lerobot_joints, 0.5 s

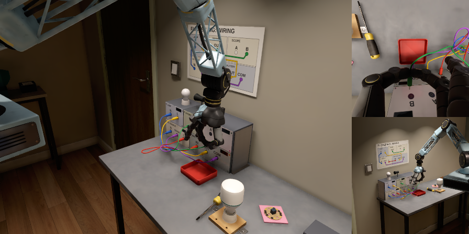R joints 43 58 31 95 -36 40 -68, 712 -233 143, -1 8 -100, 28 96 7, 0, tips 0 -11 158, 30 95 176, 0 9 161, -30 95 176. Torso joints 679. Base. Camera -19 -688 620, 71 59 -38, 64 -77 -1
{"j1.pos": 43.1, "j2.pos": 57.8, "j3.pos": 31.2, "j4.pos": 95.3, "j5.pos": -36.3, "j6.pos": 39.7, "j7.pos": -68.4, "grip.pos": 0, "thumb_x.pos": 0.0, "thumb_y.pos": -11.3, "thumb_z.pos": 158.1, "index_x.pos": 30.3, "index_y.pos": 94.7, "index_z.pos": 176.5, "middle_x.pos": 0.0, "middle_y.pos": 9.2, "middle_z.pos": 160.7, "ring_x.pos": -30.3, "ring_y.pos": 94.9, "ring_z.pos": 176.3, "t1.pos": 679.1, "forward.pos": 0.0, "left.pos": 0.0, "turn_left.pos": 0.0}

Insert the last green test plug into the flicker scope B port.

{"j1.pos": 42.2, "j2.pos": 59.6, "j3.pos": 31.7, "j4.pos": 91.6, "j5.pos": -36.6, "j6.pos": 41.8, "j7.pos": -70.9, "grip.pos": 0, "thumb_x.pos": 0.0, "thumb_y.pos": -1.4, "thumb_z.pos": 151.7, "index_x.pos": 30.3, "index_y.pos": 89.5, "index_z.pos": 178.0, "middle_x.pos": 0.0, "middle_y.pos": -8.4, "middle_z.pos": 149.7, "ring_x.pos": -30.3, "ring_y.pos": 89.8, "ring_z.pos": 177.8, "t1.pos": 679.1, "forward.pos": 0.2, "left.pos": 0.0, "turn_left.pos": 0.0}
